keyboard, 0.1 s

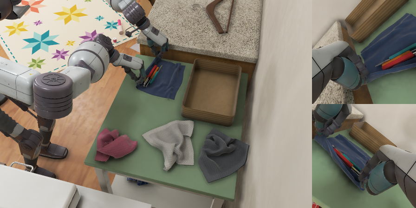R -95 1036 1046, 16 99 -2, 98 -16 -13, 0, tips 21 54 150, 31 66 154, 6 60 153. L 1 1021 1220, 0 98 17, -96 -5 27, 0, tips 20 -53 152, 30 -70 155, 6 -66 153. Camera 1079, 0 76 65, 100 1 0

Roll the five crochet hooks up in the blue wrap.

R> thumb 0 -2 0 index 0 2 1 middle 0 1 0
